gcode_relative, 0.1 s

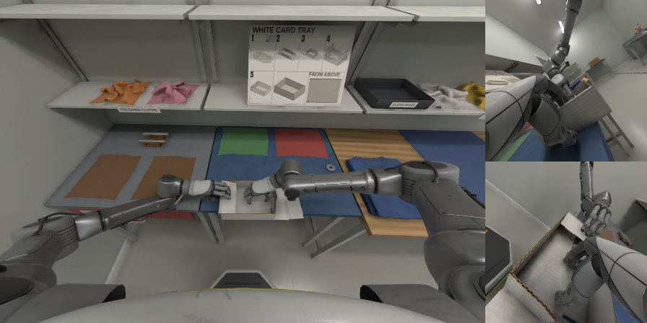R 470 -72 18, 0 0 -100, 0 100 0, 60, tips 13 14 134, 25 92 135, 7 89 134, -11 89 132. L 467 94 46, 0 -64 -77, 0 77 -64, 63, tips 12 -10 134, 25 -90 135, 7 -89 135, -11 -91 131. Base. Head 0 50. Camera 129 1 709, 64 0 -77, 0 -100 0

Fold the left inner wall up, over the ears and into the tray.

T1 G91 G1 X0.0 Y0.0 Z0.0 A0.0 B0.0 C0.0 S45.3
T2 G91 G1 X-0.1 Y-1.6 Z-0.1 A2.0 B-0.1 C0.0 S53.2
T2 M100 (thumb) 1.1 -2.9 0.0
T2 M100 (ring) 0.0 2.7 0.0
